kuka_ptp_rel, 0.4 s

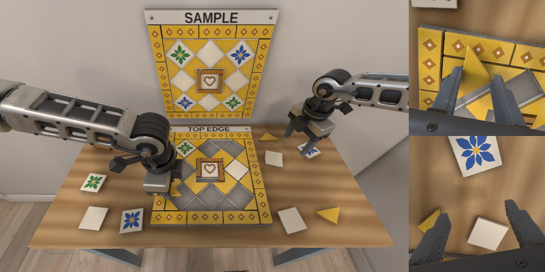R joints 87 53 -108 90 -91 69 -73, 470 -303 62, 0 0 -100, -94 -33 0, 68. L joints 87 31 -111 120 -104 72 -3, 328 88 61, 1 1 -100, 100 -7 0, 36. Torso joints 413. Base. Head -1 49. Camera 118 -2 503, 66 -1 -75, -2 -100 0

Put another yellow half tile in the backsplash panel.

R: PTP_REL {A1 -2.09, A2 2.84, A3 0.66, A4 -7.61, A5 1.62, A6 -1.07, A7 -14.48}
L: PTP_REL {A1 -3.87, A2 -11.91, A3 1.73, A4 -3.74, A5 -1.53, A6 2.01, A7 11.43}
L: GRIP(0.0)
